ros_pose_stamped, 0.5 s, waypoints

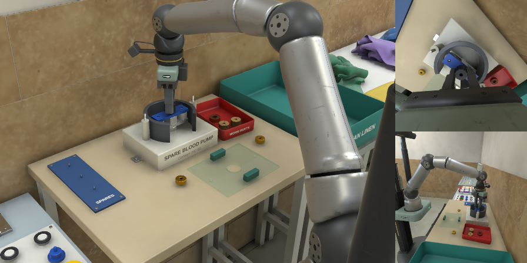R 635 -103 120, 0 0 -100, 71 -70 0, 27. Camera -239 576 710, 64 -57 -52, -66 -75 1
pose: {position: {x: 0.6345, y: -0.1033, z: 0.1201}, orientation: {x: -0.922, y: -0.386, z: 0.000, w: 0.002}}
gripper: {position: 0.0268}

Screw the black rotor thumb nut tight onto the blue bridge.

pose: {position: {x: 0.6345, y: -0.1032, z: 0.1161}, orientation: {x: -0.988, y: 0.157, z: 0.000, w: 0.000}}
gripper: {position: 0.0004}
